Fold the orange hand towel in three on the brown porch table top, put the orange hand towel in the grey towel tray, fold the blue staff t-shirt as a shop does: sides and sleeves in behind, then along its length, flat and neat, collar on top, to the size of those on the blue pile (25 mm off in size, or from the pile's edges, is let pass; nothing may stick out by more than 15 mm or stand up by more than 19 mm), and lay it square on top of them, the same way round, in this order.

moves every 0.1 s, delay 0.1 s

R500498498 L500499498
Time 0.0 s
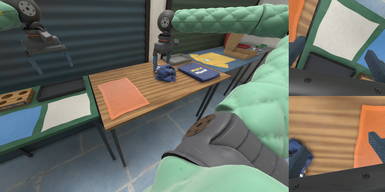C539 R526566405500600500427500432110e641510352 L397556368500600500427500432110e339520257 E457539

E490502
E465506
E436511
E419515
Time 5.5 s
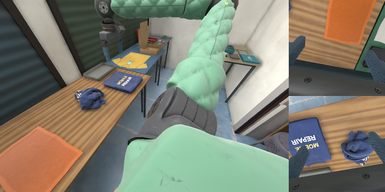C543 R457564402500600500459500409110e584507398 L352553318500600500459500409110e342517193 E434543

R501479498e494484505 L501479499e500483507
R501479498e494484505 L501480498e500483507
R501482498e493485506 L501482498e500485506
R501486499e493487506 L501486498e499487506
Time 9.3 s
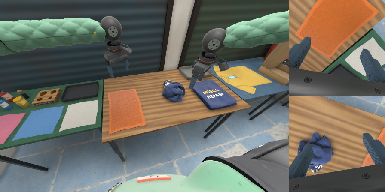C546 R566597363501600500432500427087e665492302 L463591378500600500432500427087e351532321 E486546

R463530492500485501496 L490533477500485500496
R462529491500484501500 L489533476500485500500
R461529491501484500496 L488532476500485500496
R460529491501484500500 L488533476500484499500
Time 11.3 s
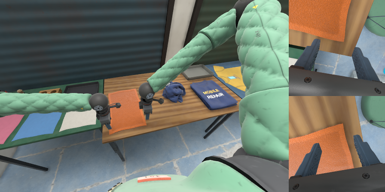C546 R503649351500600500516500401060e598515373 L444655337501600500524500403060e329567297 E486546

hold
L501499499
R502498499 L502498499
hold
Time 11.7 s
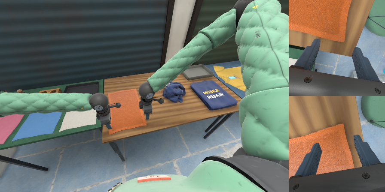C546 R503649351500600500516500401060e598515372 L444655336501600500524500403060e329567297 E486546

hold
L501498499
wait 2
R501499499
R502499499
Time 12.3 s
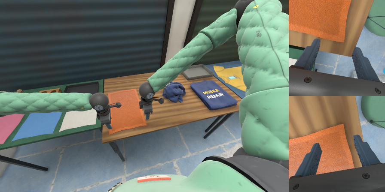C546 R503649351500600500516500401060e599515372 L444654337501600500524500403060e329567297 E486546

R504499500
R505499501501501501500
R506499501e504499498
R508499502500502501500e505497497
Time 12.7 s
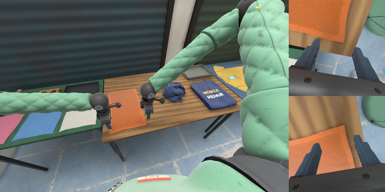C546 R505649352499600501515501401060e601514371 L444654337501600500524500403060e329567297 E486546

R510498503500502501500e507498496
R511498503501502501500e509498497
R512499502501503501500e510499497
R514499503501503502500e512498494
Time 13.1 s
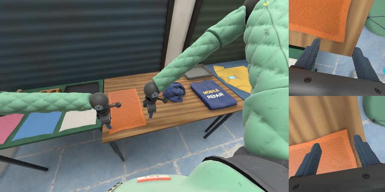C546 R509649353498600501512502401060e604513369 L444654337501600500524500403060e329567297 E486546

R515499504501503502500e513497493
R516498503501503502500e514497492
R517498503501504503500e515497491
R518499503501504503500e517497491
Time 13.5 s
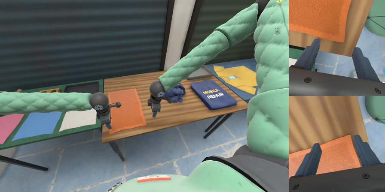C546 R516649355494600503507503400060e611510366 L444654337501600500524500403060e329567297 E486546

R519499502501504503500e517497491
R519498502501504503500e518497489
R520498501501505503500e518497488
R520498499501505504500e519497487
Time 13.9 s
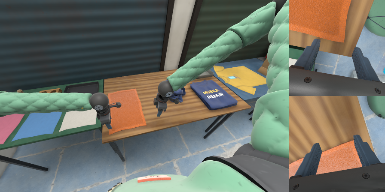C546 R525649357489599505499505400060e623508358 L444654337500600500524500403060e329567297 E486546

R520498498500505505500e522497485
R520499497500505505500e521499485
R520499496500505505500e521499484
R519498495500506506500e522499483
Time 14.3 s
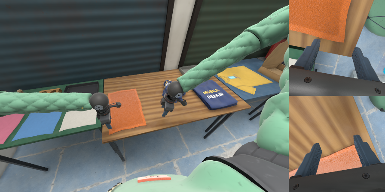C546 R533648356481598506492505400060e635507349 L444654337500600500524500403060e328567297 E486546

R518498492500506506500e523501482
R517498490500505507500e523502481
R515499489500505507500e522503481
R513499487499506508500e521503481
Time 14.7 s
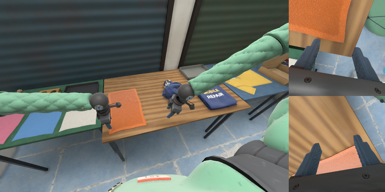C546 R541648353471595508483503402060e648509339 L444654337500600500524500403060e328567297 E486546

R511498486499506509500e520505480
R509497488499506508500e523509479
R508495494500506508500e522510478
R506492502502507507500e520510479
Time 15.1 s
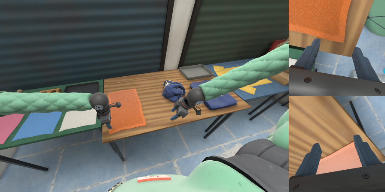C546 R545647349459591510473499404060e661514326 L444654337500600500524500403060e328567297 E486546

R505490508502508506500e519512480
R505490510502508506500e519515479
R504490511503507507500e518517479
R502490510503507507500
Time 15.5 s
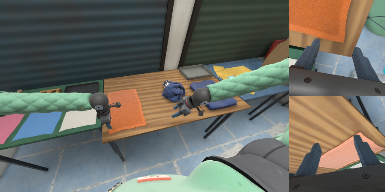C546 R547644353453586517463499407060e669519317 L443654337500600500524500403060e328567297 E486546

R501490509503508507500
R500490509502508508500
R499490509502507509500
R498490509503506508500
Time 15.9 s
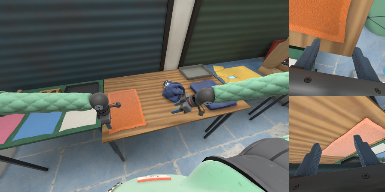C546 R547641358445579526453497412060e678531305 L443654337500600500524500403060e328567298 E486546

R497490509503506508500e513532481
R496489509502507508500e511536482
R495490509502506508500e509538484
R495494507502505507500e506540486
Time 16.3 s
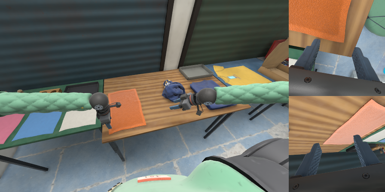C546 R545637363439571535445493417060e683544296 L443654337500600500524500403060e328568298 E486546

R498501503500504504500e505537490
R501505501499503500500
R501508499498502499500e502536491
R499509497498501499500e500535494
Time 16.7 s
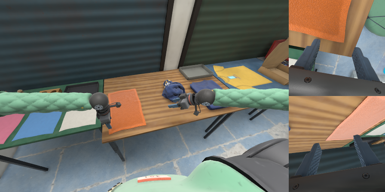C546 R545639365438569537441490420060e685560291 L443654337500600500524500403060e328567298 E486546

R497509497498501499500e499535496
R495509497498501499500e496536499
R493509497498500499500e495533502
R491509497498499499500e494532504
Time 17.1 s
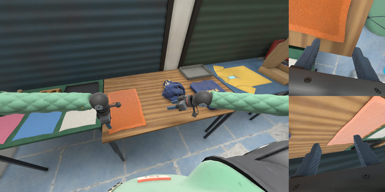C546 R543643365439570536440488421060e685568290 L443654337500600500524500403060e328567298 E486546

R489509497497498499500e493532506
R487508496497498499500e492531508
R486507495497498499500e490529510
R485507495498497498500e490527512
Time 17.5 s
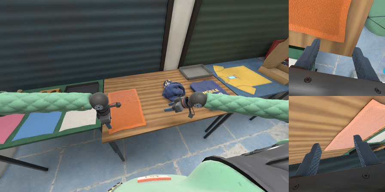C546 R538647364439573531442486420060e683579292 L443654337500600500524500403060e328567298 E486546

R483507495498496498500e488528514
R482506495498496499500e488524515
R481505494498496498500e487523517
R481505494498495498500e486522518
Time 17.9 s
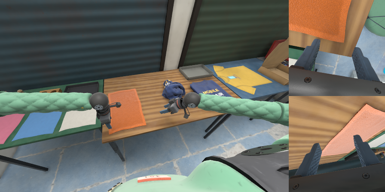C546 R529651362439576524447484417060e677591299 L443654337500600500524500403060e328567298 E486546

R480505494498495498500e485520520
R480504493498495498500e484518521
R480503493498494498500e484516521
R480502493498493497500e482515523
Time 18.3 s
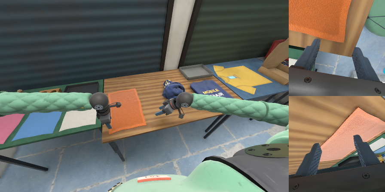C546 R522653360440578518453483413060e673596305 L443654337500600500524500403060e328567298 E486546

R479501492499493497500e482513524
R479502492499493497500e482511525
R481502492499493496500e481509525
R481501492500493496500e481507525
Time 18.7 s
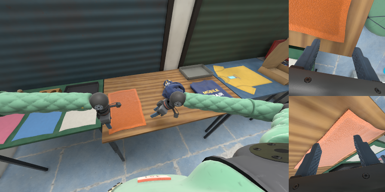C546 R512655356442581509463483409060e665602317 L444654337500600500524500403060e328567298 E486546

R483500492500493496500e481505525
R483500492500492496500e480504526
R484500493500492496500e480502525
R485499493500492495500e480501525
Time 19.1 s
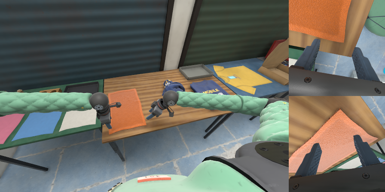C546 R505656353447585502473485405060e657603327 L444654337500600500524500403060e328567297 E486546

R486499492500492495500e480499525
R487499492500493495500e481498524
R488499493501493495500e481497523
R490500494501492495500e481494523
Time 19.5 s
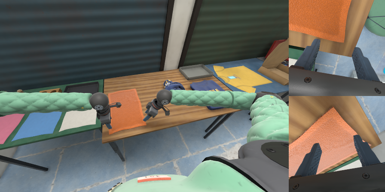C546 R499656351453588497483488402060e650601337 L444654337500600500524500403060e328567297 E486546

R490499494501492495500e480492524
R492499495502493494500e480492523
R493499495502493494500e481492521
R494499496501493494500e482490520
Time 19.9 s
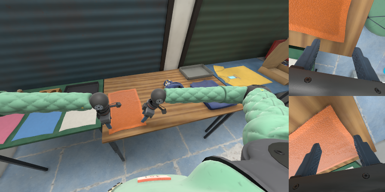C546 R496656349461592494493491401060e643597346 L444654337500600500524500403060e329567297 E486546

R495498496501494494500e482489520
R496498497502494494500e482489519
R497498497502494494500e483488518
R498498498502494495500e484487516
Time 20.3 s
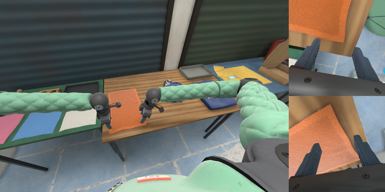C546 R494656348469595493501493400060e637594352 L444654337500600500524500403060e329567297 E486546

R499499498502494495500
R499499498502495494500e484489515
R500498499502495494500e484486515
R500497500502495494500e486486514
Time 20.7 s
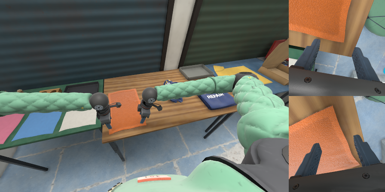C546 R494656348478597494509496400060e631588358 L444654337500600500524500403060e329567297 E486546

R501498500502496495500e488489511
R502498500502496495500e488487511
R502498500501496495500
R501498500501497496500e490489509
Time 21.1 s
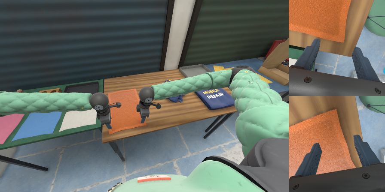C546 R495656348486599495515498401060e626582363 L444654337500600500524500403060e329567297 E486546

R502497501502497496500
R503497501502497496500e491490507
R502498501501497496500
R502498501501498496500e490492507
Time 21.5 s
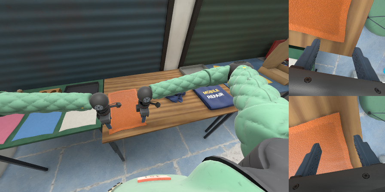C546 R496655349492600497520499402060e623577366 L444654337500600500524500403060e329567297 E486546

R502498501502498497500
R502497501502498497500e494493505 L500499499
R502498500501498497500
R501498500e494493504
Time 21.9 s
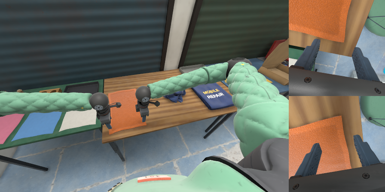C546 R496655350498600499523500403060e619573369 L444654337500600500524500403060e329567297 E486546

R501498500501499498500
R502498500
R502499500500499499500
hold
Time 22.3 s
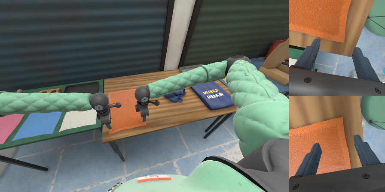C546 R497655350500600500524500403060e618572369 L444654337501600500524500403060e329567297 E486546

hold
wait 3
R500498499
R499498498
hold
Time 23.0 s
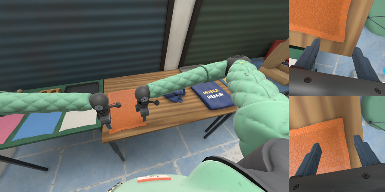C546 R497655350500600500525500403060e618572369 L444654337500600500524500403060e329567297 E486546

hold
R501501499501500500493 L500501499500500500493
R500510500 L500510499
R499520501500500500492e493508502 L499520499500500500487
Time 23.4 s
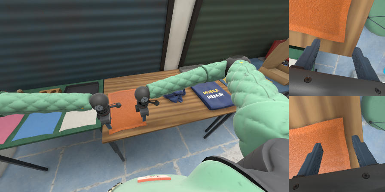C546 R497656350500600500525500403053e618572370 L444655337501600500524500403059e329568297 E486546

R498525501e493511502 L498524499
R498525501500500500494 L498525499500500500493
R499525501 L498526499e505513503
R499524500 L499524498e504511503
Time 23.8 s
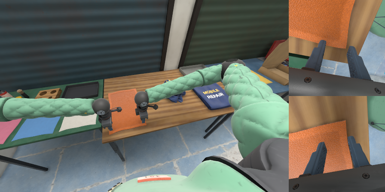C546 R496667351500600500525500403040e616576370 L443667337500600499524499403040e330573297 E486546

R499521500 L500520499
R500516499 L500516499
R501508499 L500508499
hold
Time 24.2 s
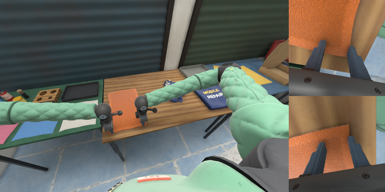C546 R496675351500600500525500403040e614582370 L443675336501600500524499403040e331578297 E486546

L501499499
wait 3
L500498499
R500499499
hold
hold
R500503499 L500503499
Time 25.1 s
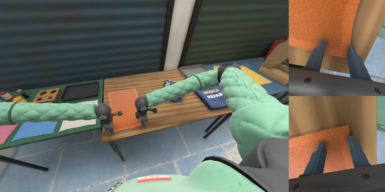C546 R496676351500600500525500403040e614582370 L443675336501600500524500403040e331578297 E486546

R500506499 L500506499
R500504499 L500504499
hold
hold
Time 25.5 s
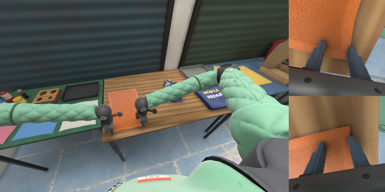C546 R496678351500600500525500403040e614583369 L443677336501600500524500403040e331579297 E486546

R501500499 L501500499
R501501499 L501502499
R500501499
hold
L500499499
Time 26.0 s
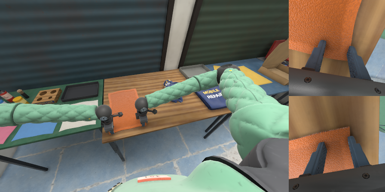C546 R496678351500600500525500403040e614584369 L443678336501600500524500403040e331580297 E486546

hold
hold
R500501499 L500500499
L500501499
hold
R500501499
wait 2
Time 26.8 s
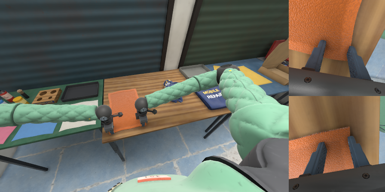C546 R496678352500600500525500403040e614584370 L443679337501600500524500403040e331580298 E486546

R500502499 L500501499
L500502499
R500502499
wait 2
R500501500500500500494 L500501500500500500495
R500501501500500500490 L500500501500500500490
R500501502 L499500501
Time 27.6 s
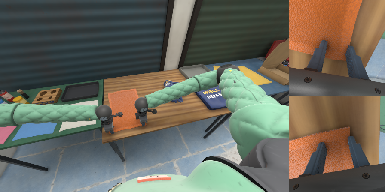C546 R496678352500600500525500403038e613584370 L443678337501600500524500403030e331580298 E486546

R500501501500500500495 L499500501500500500496
R500501502 L500500502
R500501502500500500495 L500500502500500500495
R499501502 L499500502
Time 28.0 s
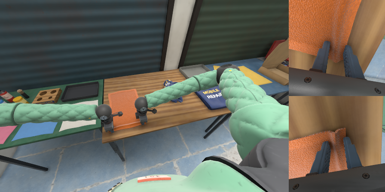C546 R495678353500600500525500403020e614584370 L442678338501600500524500403021e331580298 E486546

R500501502500500500496 L499500502500500501495
R500501503
R500501503500500500495 L500500501500500500496
R500501502 L499500502
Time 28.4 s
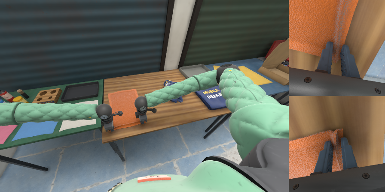C546 R495678354500600500525500403012e613584370 L442678339500600500524500403012e331580298 E486546

R500501502500500500497 L499500502501500500496
R500501503 L499500502
R500501502 L500500502500500500500
R500501501
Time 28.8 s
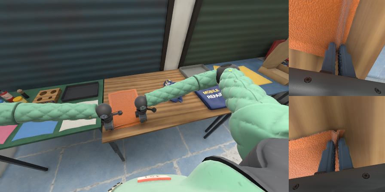C546 R495678355500600500525500403008e613583370 L442678340500600500524500403007e331580298 E486546

hold
R501501500500500499497 L500500499500500500497
hold
hold
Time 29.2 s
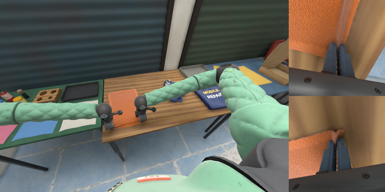C546 R495678355500600500525500403005e613583370 L442678340500600500524500403004e331580298 E486546

hold
hold
R500501499500500500490
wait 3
R500493500 L499492501
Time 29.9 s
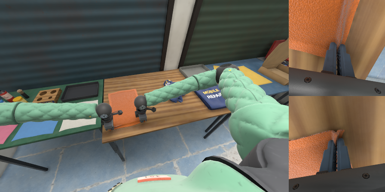C546 R495678355500600500525500403004e613583370 L442678340500600500524500403004e331580298 E486546

R500485502e499491502 L499484502e500490503
R500480503e499487503 L499480502
R500481502 L500481502
R500488500 L500487501
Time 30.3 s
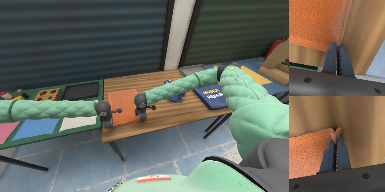C546 R495673356500600500525500403004e613580370 L441673341500600500524500403004e331576298 E486546

hold
hold
hold
hold
R498491507495500499500 L498491507495500499500
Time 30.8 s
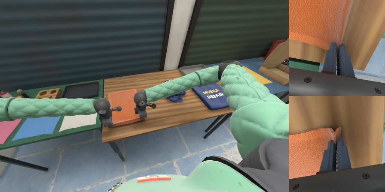C546 R494671356500600500525500403004e614578370 L441670342500600500524500403004e330574298 E486546

R496483515490500498500 L496483516491500498500
R496481519489500497500 L495481519489500497500
R496483520489500497500 L495483520488500497500
R494484521488500497500 L495485522488500497500
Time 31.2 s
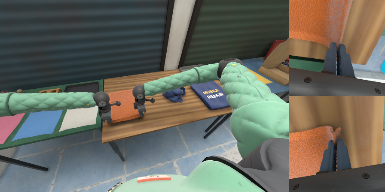C546 R493666362503599488525488404004e612575372 L440665348503599489524488404004e331571300 E486546

R494487521488500497500 L494487522489500497500
R494490523489500497500 L493490524489500497500
R494492524489500497500e479501508 L493492525488500498500e514500518
R494496524489500497500e477504508 L494496525489500498500
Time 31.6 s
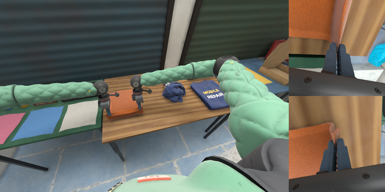C546 R490660374508595469523468408004e606573374 L437660359508595469523468408004e336569306 E486546

R494498525489500497500e474507508 L494498526489500497500
R494501524488500497500e472509508 L494501525489500497500
R494504523489500497500 L494504524489500497500
R494507521489500497500 L494507522489500498500
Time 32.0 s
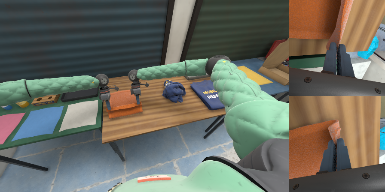C546 R487660385512587453522451415004e596576377 L434660371512587453521451415004e343572312 E486546

R495509520489500497500 L494508521489500498500
R496511518489500497500 L495511519489500497500
R496514515489500497500 L496514516489500497500
R497516513490500497500 L497516513490500498500
